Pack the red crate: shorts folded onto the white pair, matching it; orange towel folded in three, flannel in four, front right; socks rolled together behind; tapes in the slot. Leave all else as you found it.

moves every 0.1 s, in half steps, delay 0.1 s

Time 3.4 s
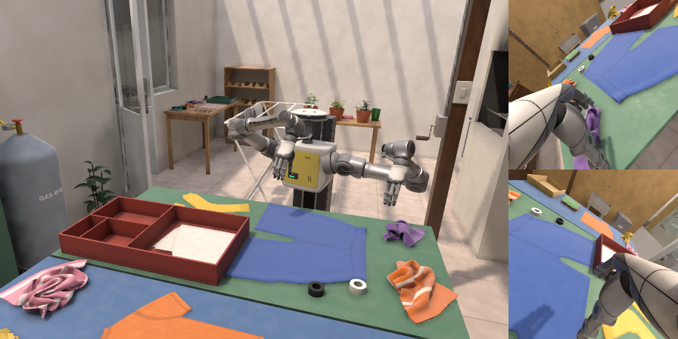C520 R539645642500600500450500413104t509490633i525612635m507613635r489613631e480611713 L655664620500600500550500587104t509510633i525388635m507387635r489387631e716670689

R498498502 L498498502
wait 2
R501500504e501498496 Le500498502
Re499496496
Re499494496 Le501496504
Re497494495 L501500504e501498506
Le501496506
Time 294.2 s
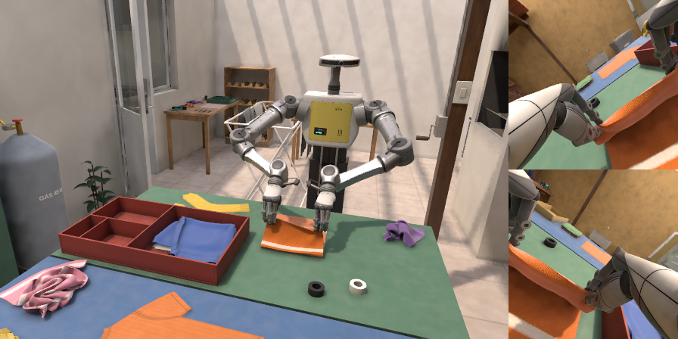C520 R520673577491595469472467410000t517542635i526555636m509555638r489551632e484622692 L565673564491594469528533590000t517460634i526445636m502448635r489450631e661611625

R507518525495500503500t505536483 L507516525494500501500t504468485
R507518525495500503500t505536483 L507518525494500501500t504468485
R507520525496500501500t505536482 L509520525495500503500t504468485
R509520523496500501500t505536482 L509520523495500503500t504468485e503518505
R509522523494500501500t505536483 L509522523496500501500t504468485
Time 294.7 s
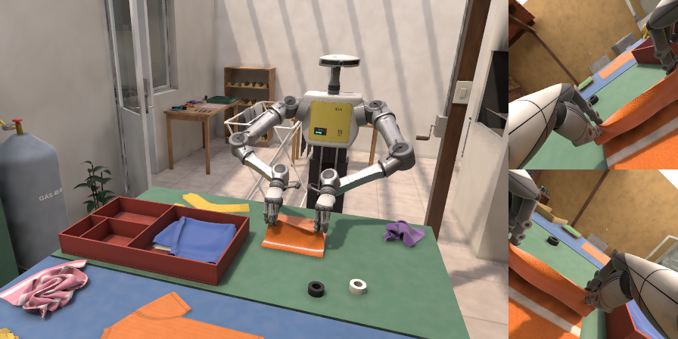C520 R522678583489593464473463411000t517542635i526555636m509555638r489551632e483628697 L567678570489593464527538589000t517460634i526445636m502448635r489450631e664617627

R509522521494500501500t505536483 L507522521496500501500t504468485
R507522521494500501500t505536483 L507524521494500501500t504468485
R507522521494500501500t505536482 L507524523494500501500t504468485
R507524523494500501500t505536482 L507522523495500503500t504468485
R507522521494500501500t505536482e504518511 L507522521495500503500t504468485
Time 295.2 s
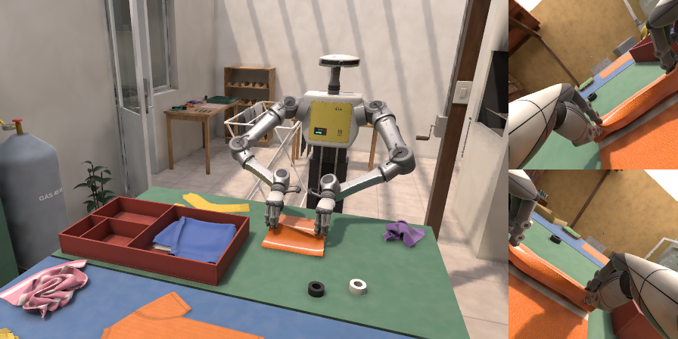C520 R523685589488591459473458413000t517542635i526555636m510555638r489551632e483635702 L568685575488591460527542587000t517460634i526445636m502448635r489450631e666623629

R509522521495500503500t505536483 L509522521494500501500t504468485
R506520517t505536483 L508520519494500501500t504468485
R505518515496500501500t505536483 L505518515t504468485
R504510511t505536482 L504512511498500500500t504468485
R502508510498500500500t505536482 L504508509498500500500t504468485
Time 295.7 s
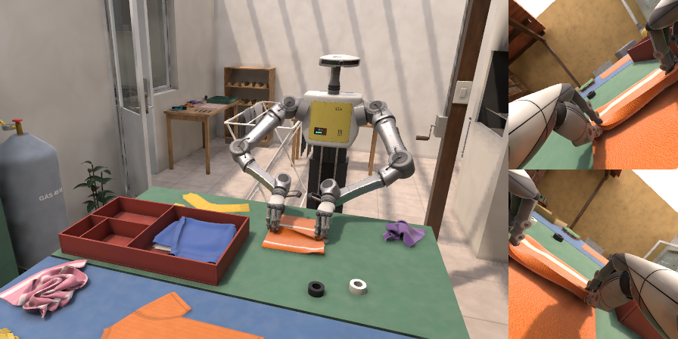C520 R525690593486589456474454415000t517542635i526555636m510556638r489551632e484639705 L570690579487589456526546585000t517460634i526445636m502448635r489450631e667628631

Rt505536482 Lt504468485
Rt505536482 L502500502t504468485
R502498502t505536482 Lt504468485
Rt505536483 Lt504468485
Rt505536483 Lt504468485
Rt505536482 Lt504468485
Rt505536482 L500498500t504468485
Rt505536482 Lt504468485
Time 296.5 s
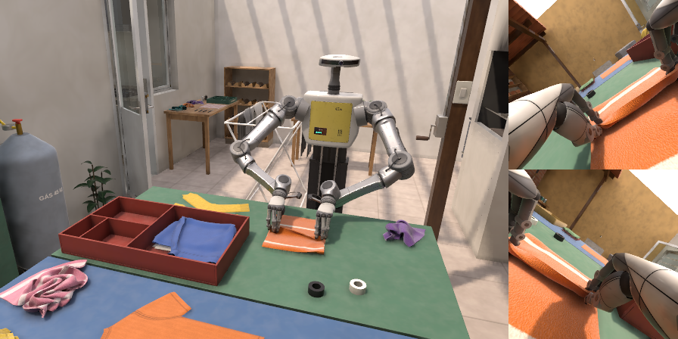C520 R525691594486588455474453416000t517542635i526555636m510556638r489551632e484640705 L570691580486588455526547585000t517460634i526445636m502448635r489450631e667629632

Rt505536482 Lt504468485
Rt505536482 Lt504468485
Rt505536483 Lt504468485
Rt505536483 Lt504468485
Rt504532485i495484492m496488493r500502500 Lt503472487i495519491m503509495r500496501
Rt501514493i498499498m497500496r500511501 Lt501488495i498503498m504497499r500490501
Rt498492498i498513500m499512499r500516500 Lt498507500i500487500m503483500r500481501
Rt497483500i497518501m499515499r500518501 Lt498514500i500482499m502481500r500480501
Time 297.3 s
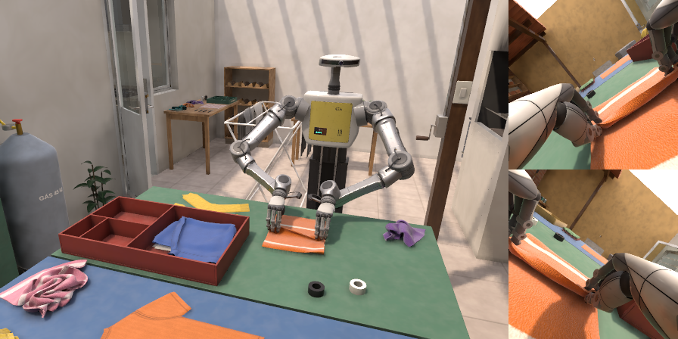C520 R525691594486588455474453416000t518544633i527560636m507560636r489561632e484639705 L570691580486588455526547585003t517460633i525440636m506441635r489440632e667629632

Rt497480501i499517499m499515499r500510499 Lt497516501i499483499m501482500r500489499
Rt498489501i498510500m499509499r500508499 L500498502t498509501i500490500m501491500r500493499
Rt500497500i499503499 Lt500502500i500498500m500497500r500496499
Ri499499500
Ri500499500
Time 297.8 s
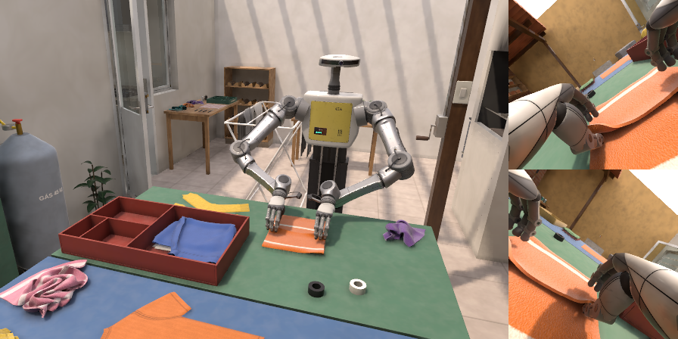C520 R525691594486588455474453416032t515526634i525575635m506575635r489575631e484639705 L570691580486588455526547585032t515473634i525425635m506425635r489425631e667629632

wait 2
R501492504 L503492503e499490494
R502484508502500500500 L504484507502502500500
R503476514506500499500 L505476513506502499500
R506472517508498498500 L508474517508500498500
R507474523510500498500e485474497 L509474523509500496500
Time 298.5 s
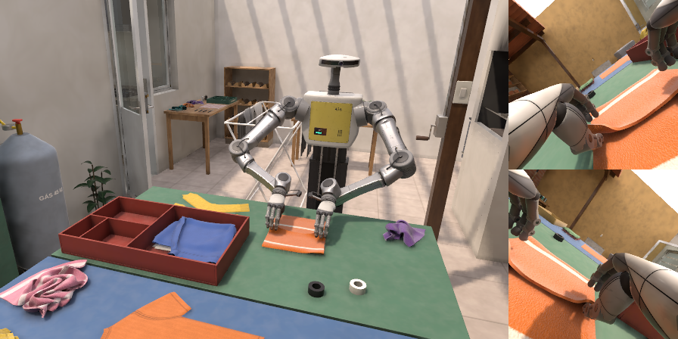C520 R525688595487590458474456414033t515526634i525575635m506575635r489575631e482637706 L570688582487590458527544586032t515473634i525425635m506425635r489425631e669625630

R506480529512500497500e485474497 L510478528511500496500
R509482533513500495500 L509482535511500496500
R510484537513500495500 L510486539513500495500
R513486540514500497500 L513486540513500495500
R513488542514500497500 L513488542513500495500e507484494
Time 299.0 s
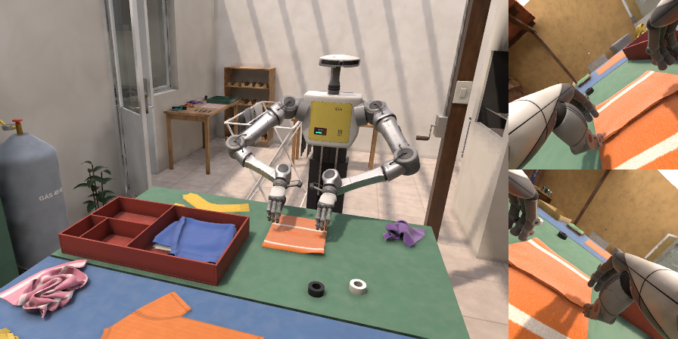C520 R528683604491594467473466410033t515526634i525575635m506575635r489575631e477632707 L573683590490594468528534590032t515473634i525425635m506425635r489425631e672621629

R513490542514500497500 L513490542513500495500e505486495
R514492544514500497500 L513492542511500496500e505490497
R514494544514500497500 L513494542512500497500e506494499
R513496542511500496500 L513496542512500497500e504494499
R513500540511500496500 L511500543511500496500
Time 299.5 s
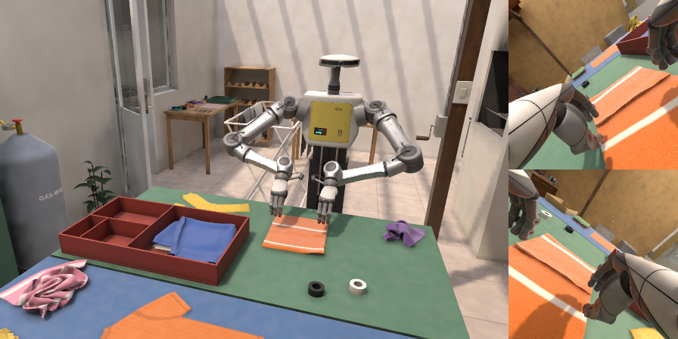C520 R531682616494597479472478407033t515526634i525575635m506575635r489575631e474629710 L577682602493597478529523593032t515473634i525425635m506425635r489425631e675619628

R511502541512500497500 L511502541511500496500
R513504540510500498500e495492503 L513504540511500496500
R513506540510500498500 L513506540509500496500
R512508538510500498500 L513510540509500496500
R512512538510500498500 L512512538510500498500
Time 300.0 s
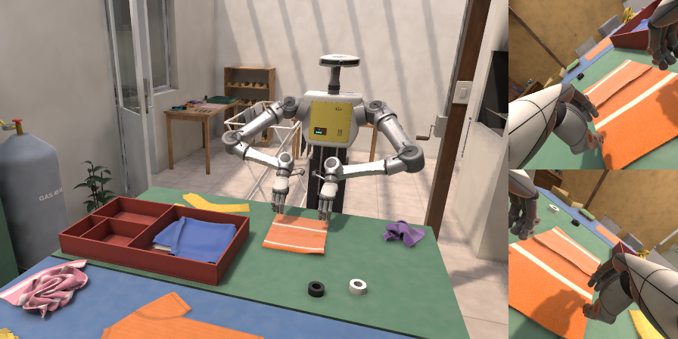C520 R534683627496599487471487405033t515526634i525575635m506575635r489575631e473628712 L580683613496599488530513595032t515473634i525425635m506425635r489425631e676620629

R511512534510500498500 L511512534508500498500
R511510530508500498500 L510510528505500497500e500502500
R507508523506500499500 L507508523505500497500
R506506517 L506506517
R504502509502500500500 L504502509502500500500
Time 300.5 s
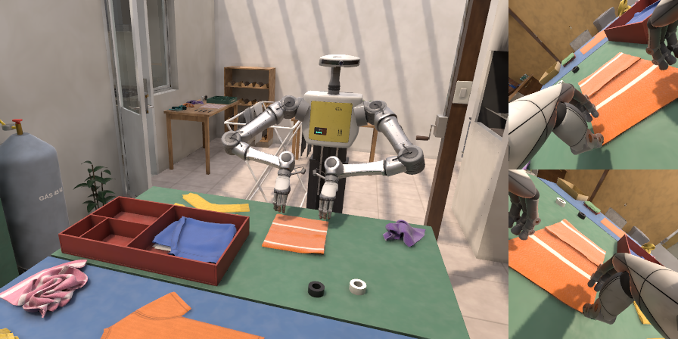C520 R536686635498600494471494404033t515526634i525575635m506575635r489575631e472630714 L582687621498600494530506595032t515473634i525425635m506425635r489425631e676622630

R503500503
hold
hold
R500500502 L500502502
R502504502 L500506502
